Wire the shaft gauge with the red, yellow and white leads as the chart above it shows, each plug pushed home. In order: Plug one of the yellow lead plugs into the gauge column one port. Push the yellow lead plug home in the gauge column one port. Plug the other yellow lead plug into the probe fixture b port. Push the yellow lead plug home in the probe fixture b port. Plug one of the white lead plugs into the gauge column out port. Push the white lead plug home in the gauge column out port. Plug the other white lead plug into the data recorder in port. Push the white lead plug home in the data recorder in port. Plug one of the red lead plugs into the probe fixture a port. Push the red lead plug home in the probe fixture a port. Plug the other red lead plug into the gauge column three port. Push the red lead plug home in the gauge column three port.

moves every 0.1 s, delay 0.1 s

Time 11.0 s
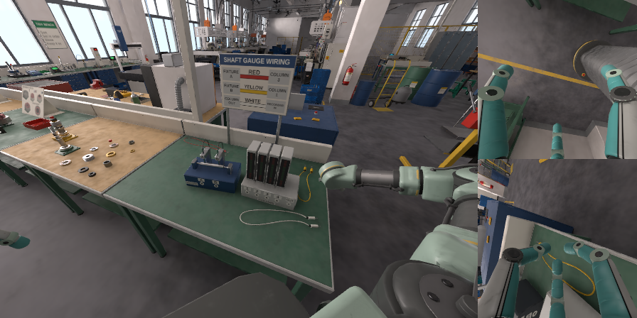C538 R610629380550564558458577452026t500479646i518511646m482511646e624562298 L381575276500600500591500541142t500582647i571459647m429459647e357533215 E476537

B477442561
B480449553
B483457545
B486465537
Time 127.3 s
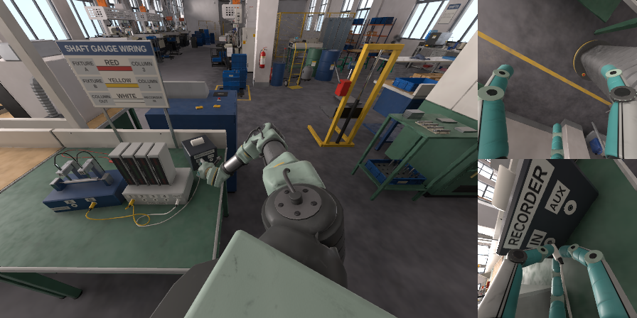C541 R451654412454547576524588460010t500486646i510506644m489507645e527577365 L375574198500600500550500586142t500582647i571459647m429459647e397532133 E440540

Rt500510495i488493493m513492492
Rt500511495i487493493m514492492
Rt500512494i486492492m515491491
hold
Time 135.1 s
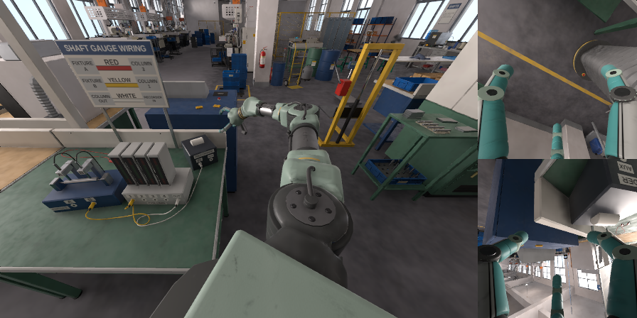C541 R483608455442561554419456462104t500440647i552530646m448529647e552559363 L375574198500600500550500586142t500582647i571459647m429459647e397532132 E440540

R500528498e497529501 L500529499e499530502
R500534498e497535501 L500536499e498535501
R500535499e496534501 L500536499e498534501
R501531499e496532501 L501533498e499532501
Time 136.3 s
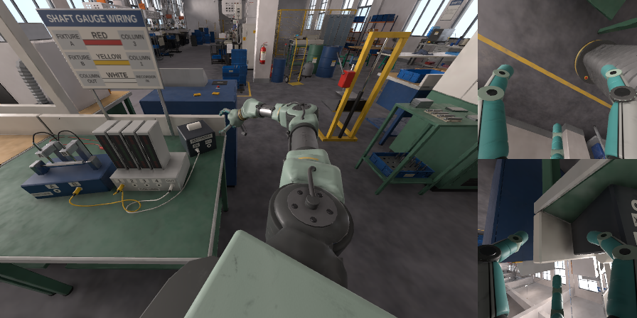C541 R483610455442561554419456462104t500440647i552530646m448529647e552557363 L375576198500600500550500586142t500582647i571459647m429459647e397531132 E440540

R500528498e498532501 L501529498e499531502
R500526498e498531500 L501527498e499530502
R501522498e499529500 L500523498e500526502
R501514499 L500515499e500517502
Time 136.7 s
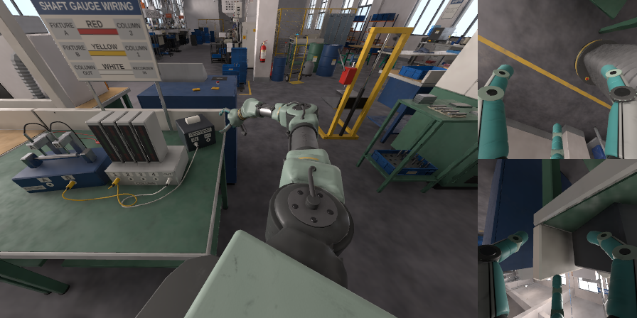C541 R483609455442561554419456462104t500440647i552530646m448529647e552558363 L375575198500600500550500586142t500582647i571459647m429459647e397532132 E440540

L500508499e499511502
Le499504502
hold
hold
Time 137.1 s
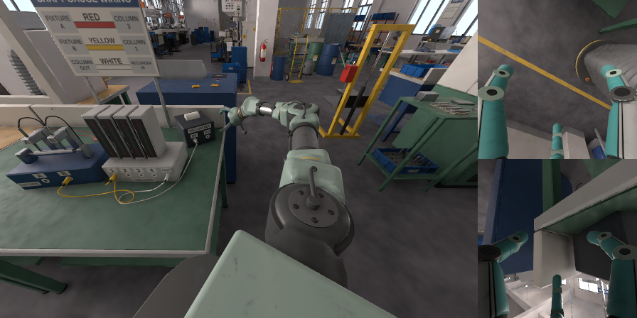C541 R483608455442561554419456462104t500440647i552530646m448529647e552558363 L375574198500600500550500586142t500582647i571459647m429459647e397531133 E440540

hold
R500498498
hold
R497501498
R491506498
R484509496500499500500
R477508493
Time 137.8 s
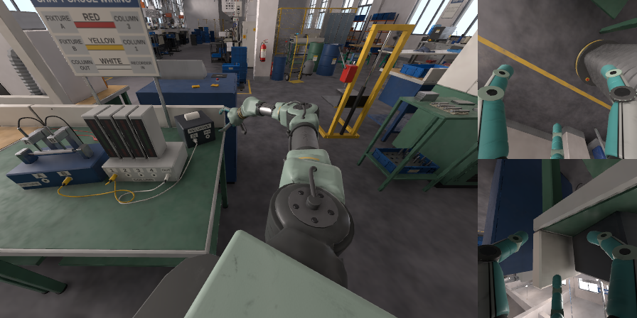C541 R483608455442561554419456462104t500440647i552530646m448529647e551558363 L375574198500600500550500586142t500582647i571459647m429459647e397531133 E440540

R472504489
R470501485500499500500
R470499483
R468498481500499501500
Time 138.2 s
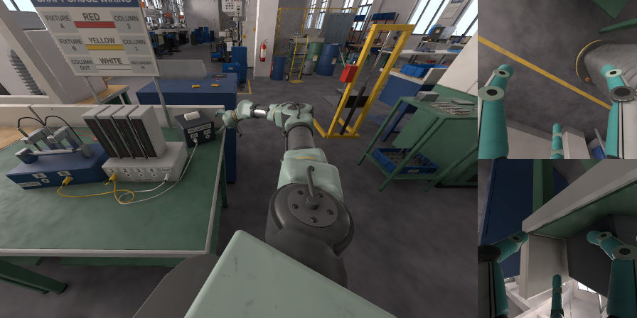C541 R476611453442561553419456461102t500440647i551528647m448529647e548559364 L375574198500600500550500586142t500582647i571459647m429459647e397531133 E440540

R462499481500499501500i505507500
R457500480500499501500i510512500
R453501481i514519500
R451501482i517526499e475495506
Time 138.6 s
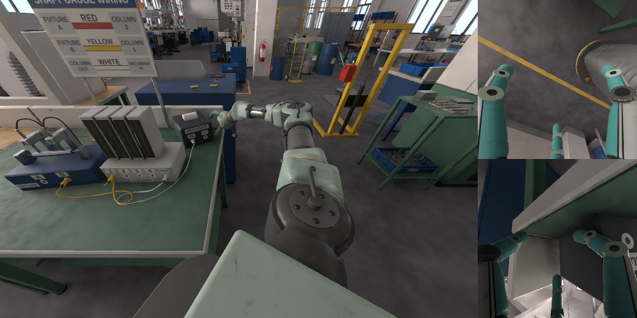C541 R470610449441561552420456460093t500440647i542511647m448529647e546558364 L374573198500600500550500586142t500582647i571459647m429459647e395531133 E440540

R453499485500502502500i518531498e473494507
R455498488i517534497e472494505
R459498490500502503500i515535496e473496505
R464497492i512535495m500501500
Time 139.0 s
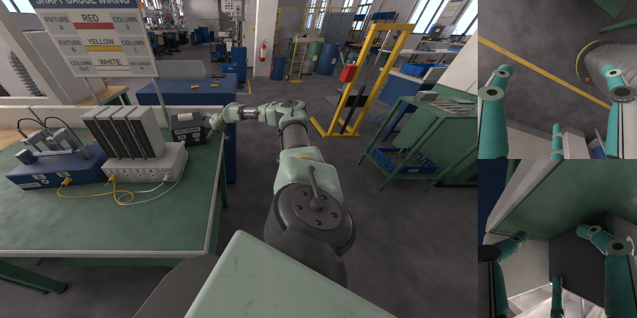C541 R459611444440563550420458458100t500440647i553512646m448529647e541557365 L374574198500600500550500586142t500582647i571459647m429459647e395532133 E440540

R467497493i512537495m500504500
Ri511539495
Ri510540495m499507500
Ri510541495
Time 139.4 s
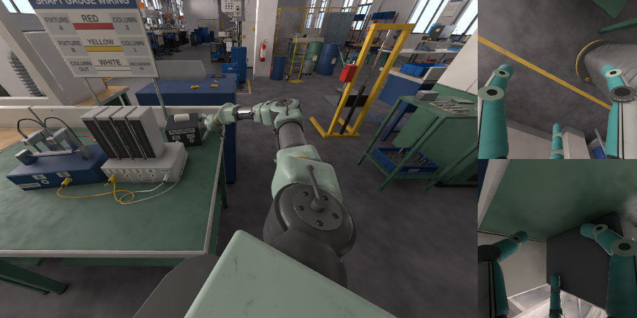C541 R454612443441563551420458458101t500440647i556515644m449525647e537556366 L374574198500600500550500586142t500582647i571459647m429459647e395532133 E440540

Ri509540494m498508500
Ri508540494m498509500
Ri507539494m498509500
Ri505537494
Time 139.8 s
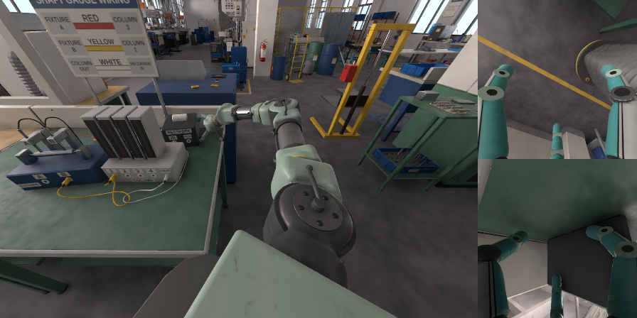C541 R453612443441563551420459457104t500440647i558523645m449528647e537556366 L374574198500600500550500586142t500582647i571459647m429459647e395532133 E440540

Ri504535494
Ri501534493
Ri499533493m497503499
Ri497531493
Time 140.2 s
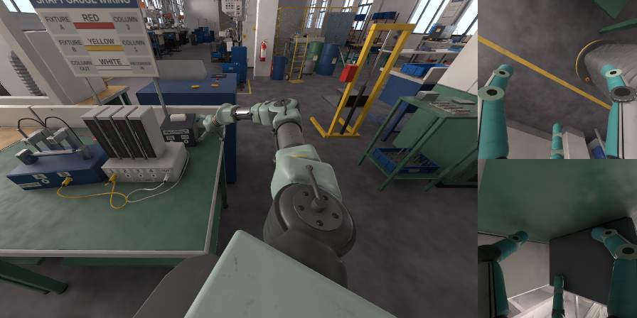C541 R453612443441563551420459457110t500440647i560533646m449533647e537556366 L374574198500600500550500586142t500582647i571459647m429459647e396532132 E440540

Ri496528493m497501499
Ri495526494m499498500
Ri493523495m501496500
Ri492522496
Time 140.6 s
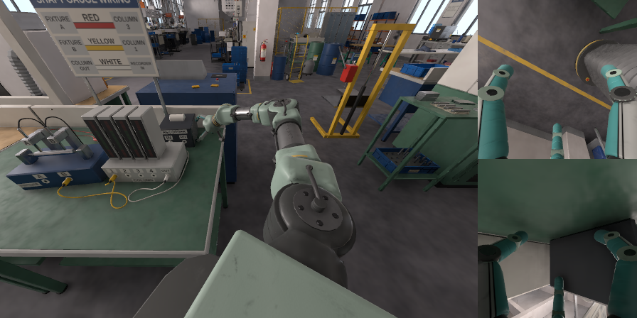C541 R453613442441563550420459457113t500440647i559538645m447535646e537556366 L375574198500600500550500586142t500582647i571459647m429459647e396532132 E440540

Ri490520497
Ri488519497m501498501
Ri487517498
Ri486516498
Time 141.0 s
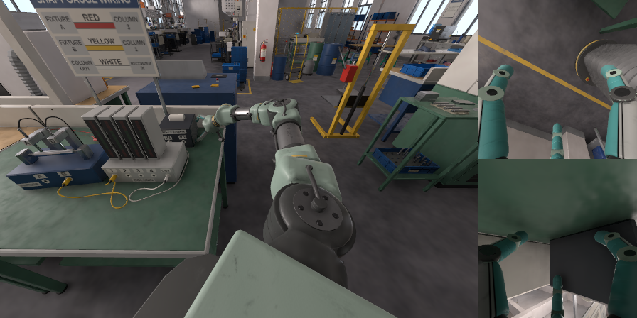C541 R452613442441563550420459457111t500440647i558539645m448530647e537556366 L375574198500600500550500586142t500582647i571459647m429459647e396532132 E440540

Ri484514498
Ri483513498
Ri482512499
Ri481510499
Ri481509499
R488491502i480508500
R482491502i479507500
R474491502i478506500
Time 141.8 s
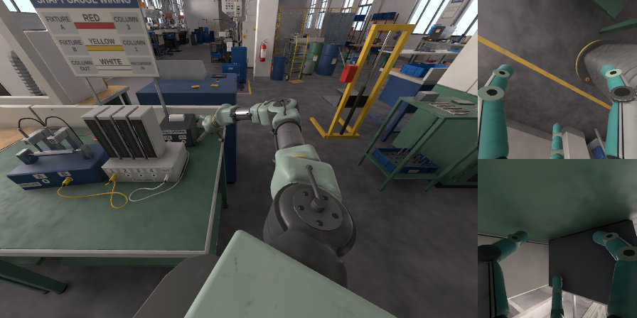C541 R452613442440563550420459456109t500440647i556537645m448530647e537556366 L375574198500600500550500586142t500582647i571459647m429459647e396531133 E440540

R466492503i477505500
R458493504i477507500
R453494504500503504500m500504500
R450495501m497507500
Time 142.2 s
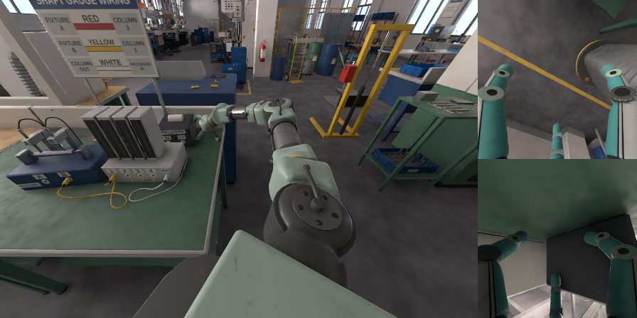C541 R447611443440562550420458457094t500440647i543524646m450524647e532556367 L374574198500600500550500586142t500582647i571459647m429459647e395531133 E440540

R448495499499500503500i499522501m496508500
R446494497i506527501m497512499
R446494496i512531500m497510499
R446494495i516534499m497510499
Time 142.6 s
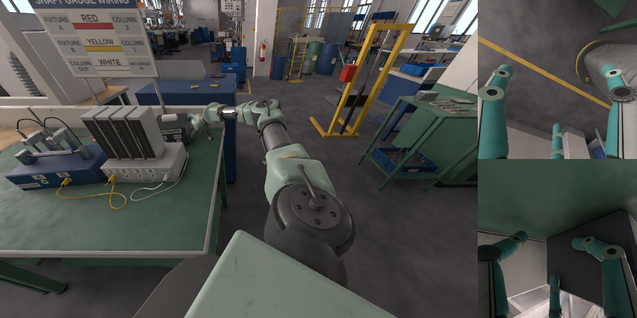C541 R439612444440562550420458457086t500440647i532516646m448523647e522557367 L374574198500600500550500586142t500582647i571459647m429459647e395532133 E440540

R445494495500501503500i519536498m498511500
R447494495i522538496m499510500
R448495494i525540495m500510500 L499500498
R452496493i526541493
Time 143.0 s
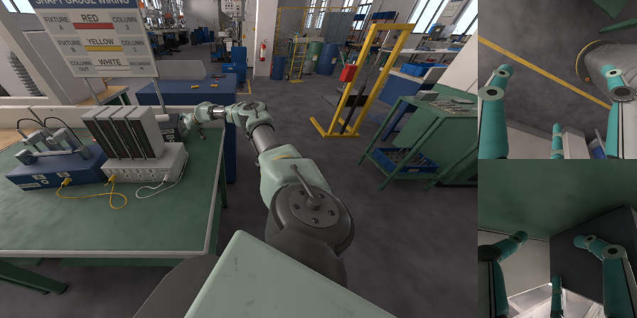C541 R428611445440562550420458456092t500440647i536518647m446531646e511559366 L374574198500600500550500586142t500582647i571459647m429459647e395532132 E440540

R458496492499501503500i527542491m500504500
R464497492i528543489m500502500
R468498491i529544488m500501500
R476497490i529545487m501500500
